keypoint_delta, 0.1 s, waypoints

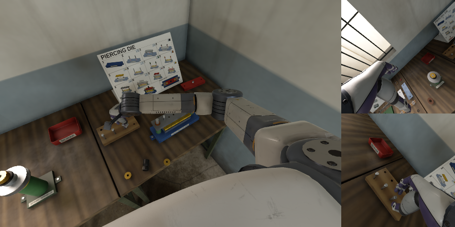R -227 587 380, 0 100 0, -81 0 59, 27, tips 15 26 124, 23 68 125, 7 68 125, -10 40 66, -22 39 59. L -595 134 -3, 0 100 0, 41 0 -91, 96, tips 15 12 123, 21 -106 124, 4 -106 125, -13 -107 122, -28 -104 102. Base. Head -24 53. Camera 1514, 0 80 60, 100 0 0

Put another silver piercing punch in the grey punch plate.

R500512500504500497496500503t500501500i500501500m500500500r500501499l501500499 L500500500 B500500500
